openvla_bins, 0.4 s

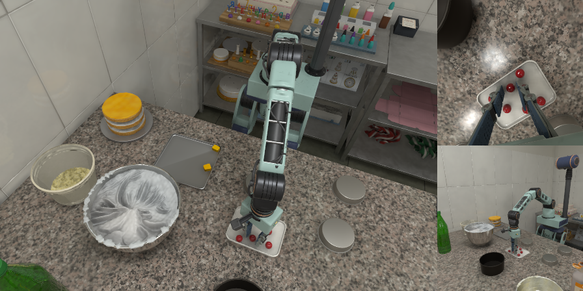R 106 274 933, -4 64 77, -74 -53 41, 33. Base. Camera 1784, 3 -65 -76

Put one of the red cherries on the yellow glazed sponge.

128 131 132 127 128 128 60 128 128 128
